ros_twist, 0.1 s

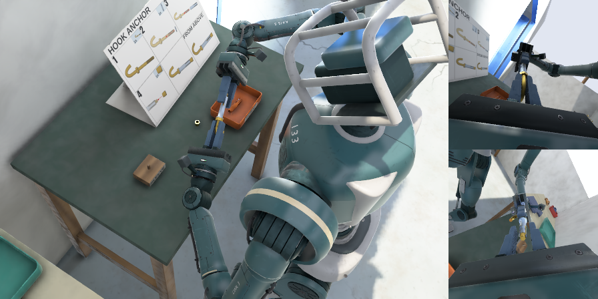R 373 -107 1012, -30 91 -28, 30 37 88, 26. L 351 -41 988, 29 -91 28, -91 -17 38, 9. Base. Camera 7 586 2043, 24 -46 -85, -84 -53 6

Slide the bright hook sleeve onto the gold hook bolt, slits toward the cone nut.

right_twist: {linear: {x: 0.030, y: -0.096, z: 0.031}, angular: {x: 0.00, y: 0.00, z: 0.00}}
right_gripper: {position: 0.029}
left_twist: {linear: {x: 0.000, y: 0.000, z: 0.000}, angular: {x: 0.00, y: 0.00, z: 0.00}}
left_gripper: {position: 0.000}
cmd_vel: {linear: {x: 0.000, y: 0.000}, angular: {z: 0.00}}
